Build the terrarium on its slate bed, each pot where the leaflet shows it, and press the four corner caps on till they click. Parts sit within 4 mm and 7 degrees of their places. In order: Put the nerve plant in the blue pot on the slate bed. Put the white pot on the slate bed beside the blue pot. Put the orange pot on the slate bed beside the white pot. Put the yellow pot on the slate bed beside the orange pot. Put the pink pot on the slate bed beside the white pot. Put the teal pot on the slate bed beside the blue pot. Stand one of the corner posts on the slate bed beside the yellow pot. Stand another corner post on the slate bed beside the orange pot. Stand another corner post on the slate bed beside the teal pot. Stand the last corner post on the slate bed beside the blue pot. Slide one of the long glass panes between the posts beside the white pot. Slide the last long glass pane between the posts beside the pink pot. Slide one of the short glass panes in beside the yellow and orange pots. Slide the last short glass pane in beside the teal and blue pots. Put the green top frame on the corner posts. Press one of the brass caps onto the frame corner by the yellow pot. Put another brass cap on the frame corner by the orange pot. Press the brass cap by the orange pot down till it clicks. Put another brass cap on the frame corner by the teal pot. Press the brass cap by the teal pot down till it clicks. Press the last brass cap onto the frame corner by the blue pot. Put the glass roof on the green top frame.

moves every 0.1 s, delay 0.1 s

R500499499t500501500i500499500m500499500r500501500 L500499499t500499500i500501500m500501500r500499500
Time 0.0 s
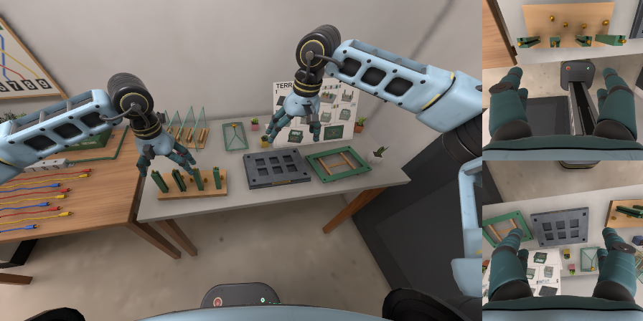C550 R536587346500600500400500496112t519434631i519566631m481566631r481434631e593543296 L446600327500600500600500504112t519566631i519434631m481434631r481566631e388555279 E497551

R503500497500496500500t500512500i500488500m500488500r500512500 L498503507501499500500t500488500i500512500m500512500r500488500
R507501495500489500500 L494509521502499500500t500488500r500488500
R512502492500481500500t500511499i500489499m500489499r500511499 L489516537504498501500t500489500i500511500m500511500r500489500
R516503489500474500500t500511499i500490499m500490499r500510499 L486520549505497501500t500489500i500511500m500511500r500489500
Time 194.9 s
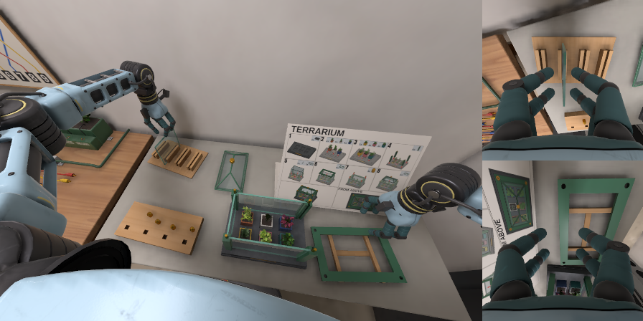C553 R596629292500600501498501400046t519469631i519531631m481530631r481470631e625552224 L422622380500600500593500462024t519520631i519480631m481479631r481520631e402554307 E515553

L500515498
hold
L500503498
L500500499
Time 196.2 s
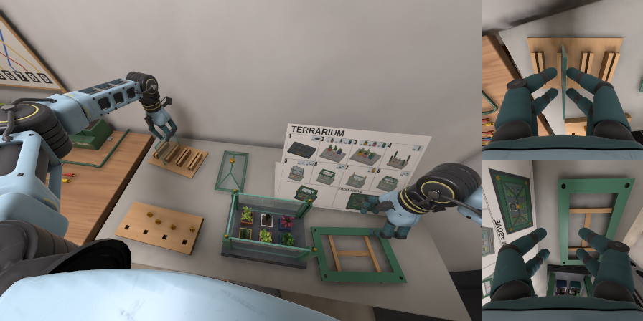C553 R596629292500600501498501400046t519469631i519531631m481530631r481470631e625552224 L422629380500600500593500462011t519512631i519485630m481485631r481513631e402557307 E515553

Lt500496500m500504500
Lt500496500i500504500m500504500r500495500
Lt500496500m500504500r500495500
Lt500501500i500504500m500499500
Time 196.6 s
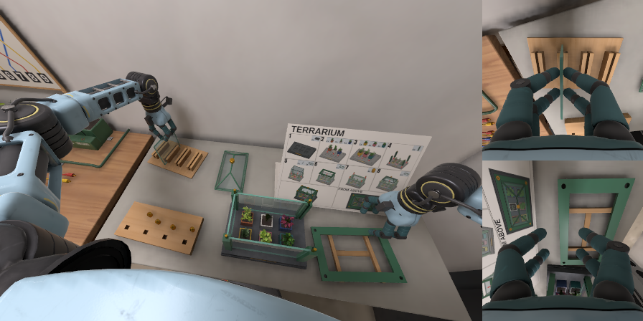C553 R596629292500600501498501400046t519469631i519531631m481530631r481470631e625552224 L422629380500600500593500462003t519508631i519489631m481489631r481508631e402557307 E515553

Lt500490495i500515493m500516492r500485492
Lt500479487i500530481m500531480r500471479
Lt500472481i500539469m500540468r500462467
hold
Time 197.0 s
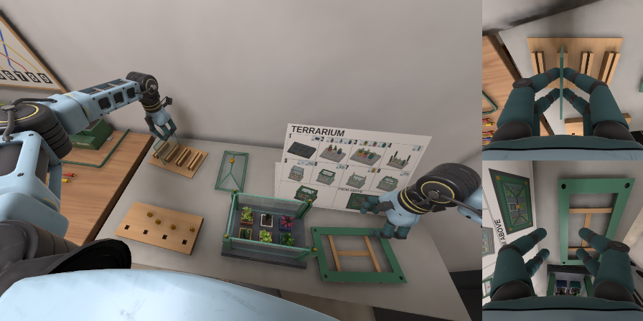C553 R596629292500600501498501400046t519469631i519531631m481530631r481470631e625552224 L422629380500600500593500462000t519505630i519491630m481491630r481505630e402557307 E515553

L500497499t500474482r500464469
L500494499
L500486499
L500477498
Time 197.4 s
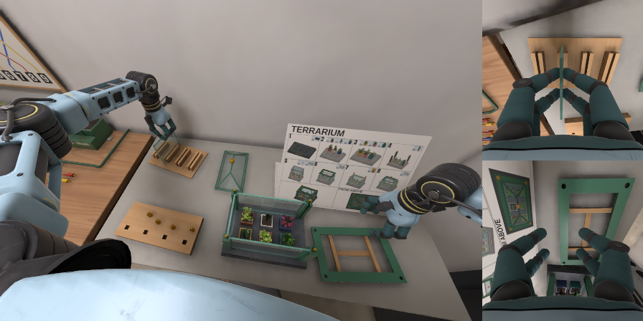C553 R596629292500600501498501400046t519469631i519531631m481530631r481470631e625552224 L422628380500600500593500462000t519505630i519492630m481492630r481505630e402556307 E515553

L501468497
L505461496
L518457491500499500500
L532456484
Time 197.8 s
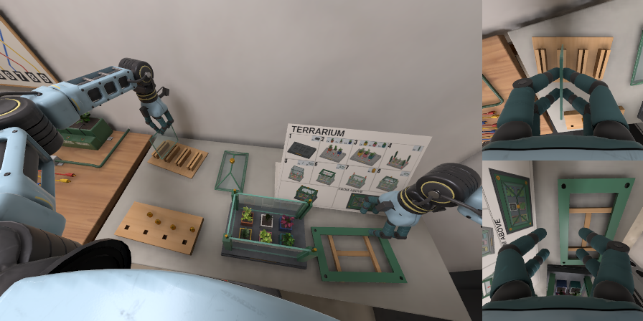C553 R596629292500600501498501400046t519469631i519531631m481530631r481470631e625552224 L422619380500600501593500462000t519505630i519492630m481492630r481505630e401553306 E515553

L546461478499498500500
L555469474499497500500
L560478471499497500500e509490507
L563483470499497500500e512490508
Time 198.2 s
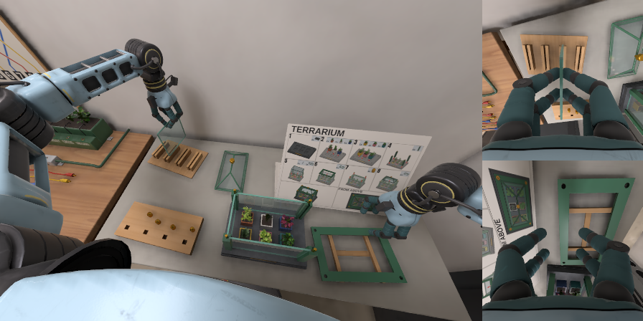C553 R596629292500600501498501400046t519469631i519531631m481530631r481470631e625552224 L436605374499600501593501464000t519505629i519492630m481492630r481505630e400549305 E515553

L563486469499497500500
L562487468499497500500
L562486467499497499500
L561486465499497499500
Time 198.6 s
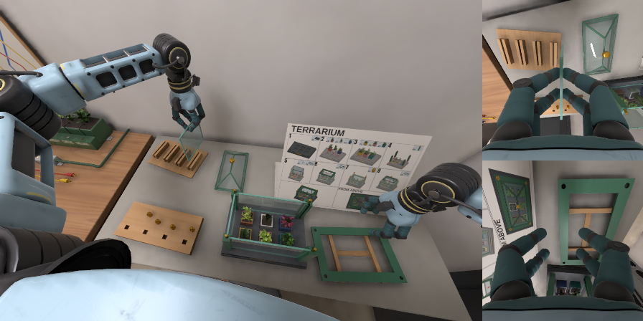C553 R596629292500600501498501400046t519469631i519531631m481530631r481470631e625552224 L460599362499600501595502468000t519505629i519492630m481492630r481505630e404546308 E515553

L560486464499497499500
L559486463500497500500
L559486462500497500500t500475483i500538469
L558487460499497500500e536488513
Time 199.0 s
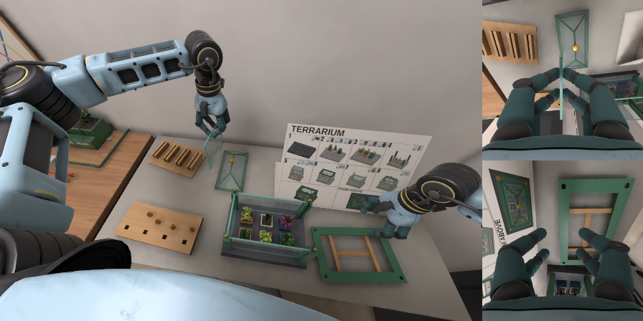C553 R596629292500600501498501400046t519469631i519531631m481530631r481470631e625552224 L481595350499600501596502472000t519505629i519492630m481492630r481505630e412543313 E515553

L556486459499497499500
L554486457499497499500
L553486456500497500500
L552487454500497500500
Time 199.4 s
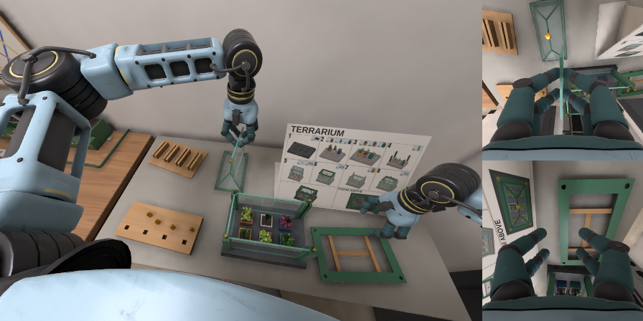C553 R596629292500600501498501400046t519469631i519531631m481530631r481470631e625552224 L500590336499600500597502475000t519505630i519492630m481492630r481505630e425540317 E515553

L550487453500497500500
L549486451499497499500
L547486450499497499500
L546486449499497499500
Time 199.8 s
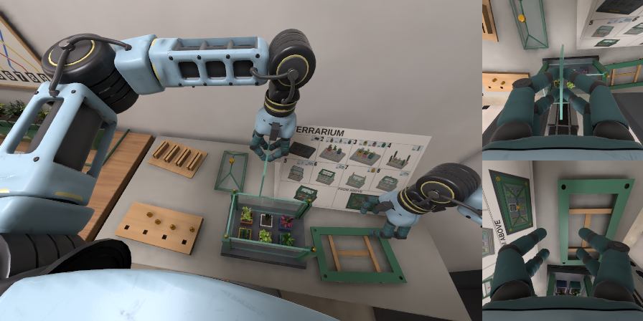C553 R596629292500600501498501400046t519469631i519531631m481530631r481470631e625552224 L518586320498600500598502479000t519505630i519492630m481492630r481505630e440536319 E515553

L545487449500497500500
L545488449500497500500
L546493449500497499500
L543499451499497499500
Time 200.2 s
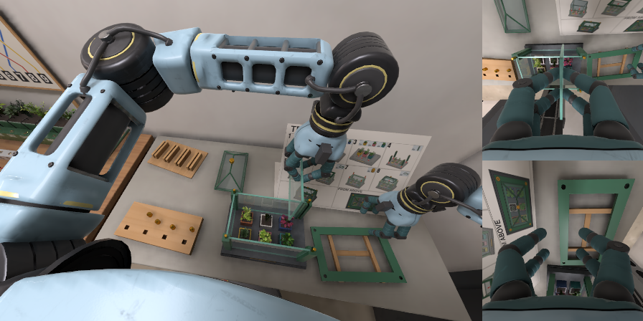C553 R596629292500600501498501400046t519469631i519531631m481530631r481470631e624552224 L534582303497600501598503482000t519505630i519492630m481492630r481505630e458532316 E515553

L532509463
L518517478
L506516491500499499500
hold
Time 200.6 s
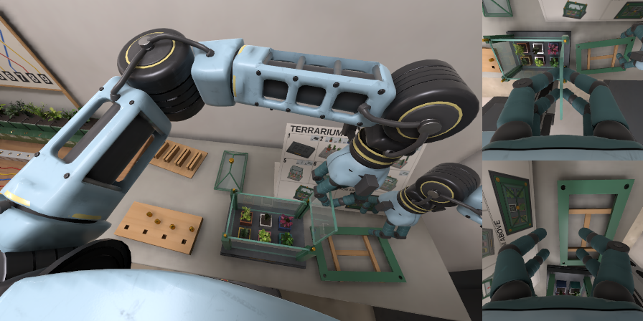C553 R596629292500600501498501400046t519469631i519531631m481530631r481470631e624552224 L545585291497600500599503485000t519505630i519492630m481492630r481505630e471532311 E515553

L499503499
hold
hold
L499500499
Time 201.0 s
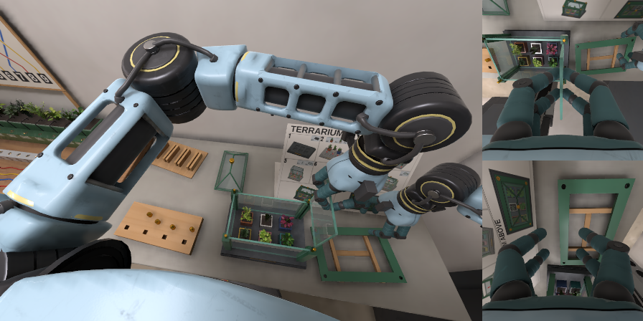C553 R596629292500600501498501400046t519469631i519531631m481530631r481470631e624552224 L545587291498600500599502485000t519505630i519492630m481492630r481505630e473533310 E515553

hold
hold
Lt500476484i500538468
hold
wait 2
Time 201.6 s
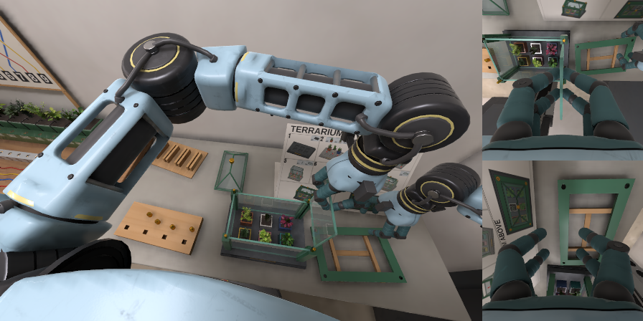C553 R596629292500600501498501400046t519469631i519531631m481530631r481470631e624552224 L545587291498600500599502485000t519505630i519492630m481492630r481505630e472533311 E515553

hold
L497499500
hold
hold
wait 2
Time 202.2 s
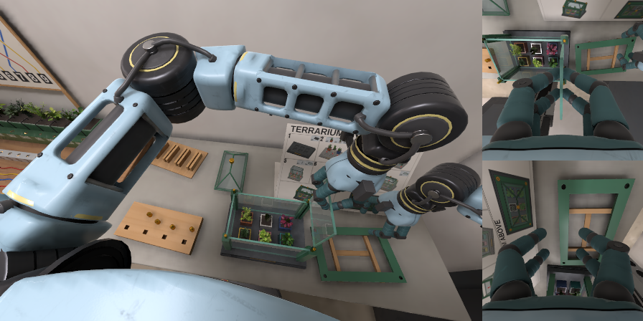C553 R596629292500600501498501400046t519469631i519531631m481530631r481470631e624552224 L545587291498600500599502485000t519505630i519492630m481492630r481505630e472533311 E515553

L500503500
L501506500
L501510500
L500510500
L499508499
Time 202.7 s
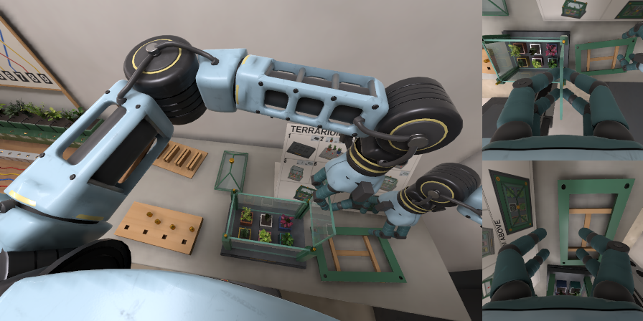C553 R596629292500600501498501400046t519469631i519531631m481530631r481470631e624552224 L546588291498600500599502485000t519505630i519492630m481492630r481505630e473534311 E515553

hold
L498501499
L498500499
hold
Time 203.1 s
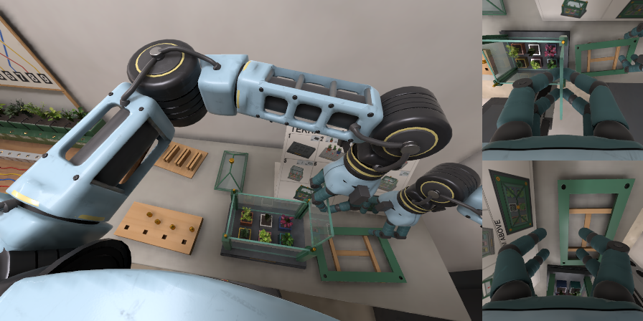C553 R596629292500600501498501400046t519469631i519531631m481530631r481470631e624552224 L546591291498600500599502485000t519505630i519492630m481492630r481505630e473535311 E515553

L499500499
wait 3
L498503500
L498507500
L499509500500499499500
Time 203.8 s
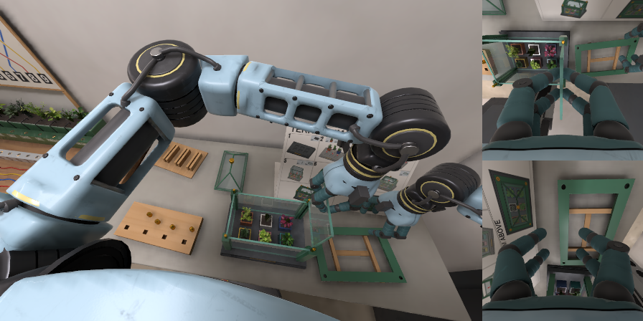C553 R596629292500600501498501400046t519469631i519531631m481530631r481470631e624552224 L546592291498600500599502485000t519505630i519492630m481492630r481505630e473536311 E515553

L499508499
hold
L498502499
hold
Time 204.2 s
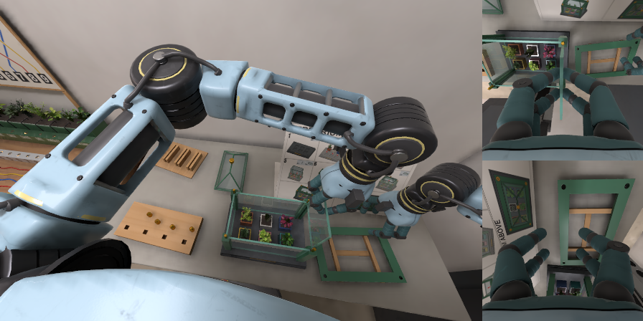C553 R596629292500600501498501400046t519469631i519531631m481530631r481470631e624552224 L546595291498600500599502486000t519505630i519492630m481492630r481505630e473537311 E515553

L499500499
L499500499
hold
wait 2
L498507499
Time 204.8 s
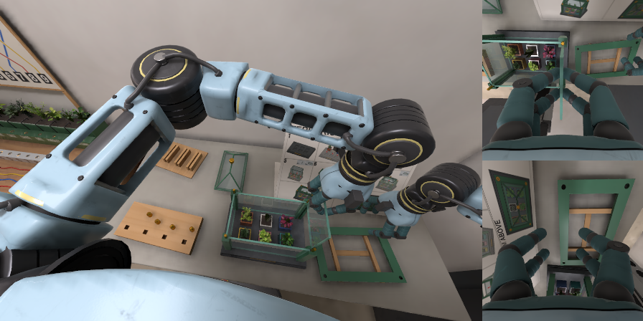C553 R596629292500600501498501400046t519469631i519531631m481530631r481470631e624552224 L546595291498600500599502486000t519505630i519492630m481492630r481505630e473537312 E515553

L498515499500501500500t500476485i500538467r500463468
L498526499
L499533499
L499538499
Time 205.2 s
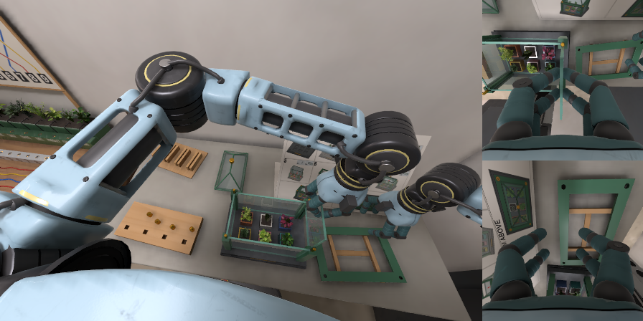C553 R596629292500600501498501400046t519469631i519531631m481530631r481470631e624552224 L546602291498600500599502485000t519505630i519492630m481492630r481505630e473539312 E515553

L499539499
L498538499
L498536499
L498528499
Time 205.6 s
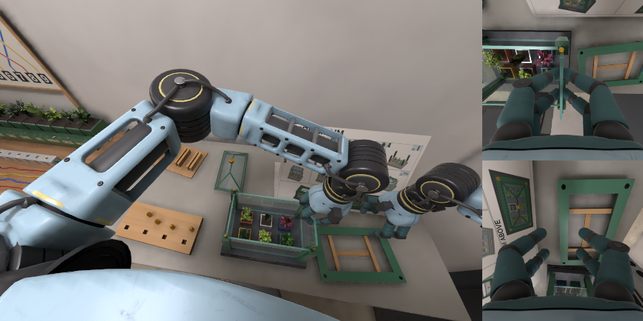C553 R596629292500600501498501400046t519469631i519531631m481530631r481470631e624552224 L546616291498600500599502485000t519505630i519492630m481492630r481505630e474546312 E515553

L498519499
L499512499
L499508499
L499505499
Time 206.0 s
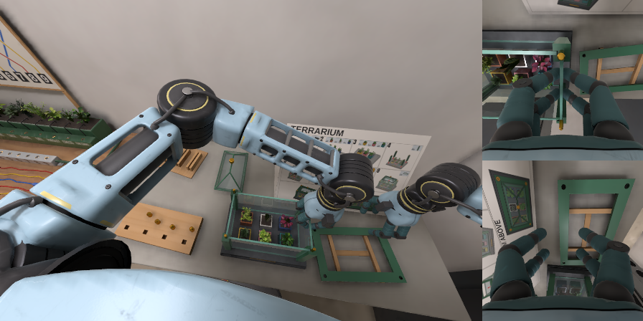C553 R596629292500600501498501400046t519469631i519531631m481530631r481470631e624552224 L546623291498600500599502485000t519505630i519492630m481492630r481505630e475550312 E515553

hold
hold
R492502486t500495500i500505500m500506500r500494500 Lt500482490i500531478m500532478r500470478
R485507471t500494500i500506500m500507500r500493500 Lt500494497i500512494m500512494r500489494
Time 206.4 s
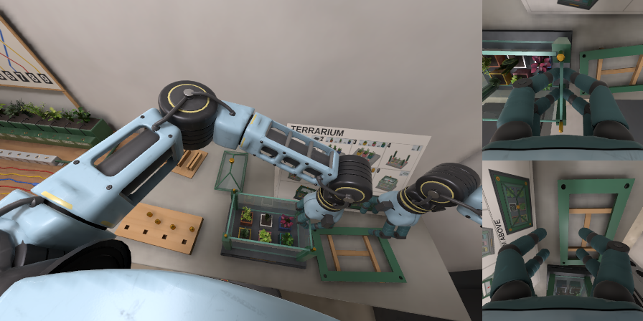C553 R596629292500600501498501400046t519469631i519531631m481530631r481470631e624552224 L546624291498600500599502485000t519505630i519492630m481492630r481505630e475550312 E515553

R479514458 Lt500501500i500499500m500499500r500501500
R478520456499500500500 Lt500503500i500497500m500497500r500503500
R483524467 Lt500504500i500495500m500495500r500504500
R490525481 L498498500t500516500i500485500m500485500r500517500
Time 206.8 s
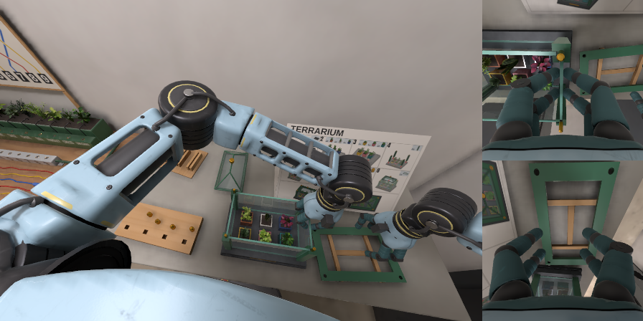C553 R589635279500600501498501400057t519464631i519536631m481536631r481464631e624554216 L546624291498600500599502485003t519508630i519489630m481489630r481508630e475550312 E515553

R495518492 L499486500t500515501
L497472500500499500500t500510501i500492501m500492501r500511501
R498502499 L491459501500496500500r500504500e491476503
L480453503500492500500
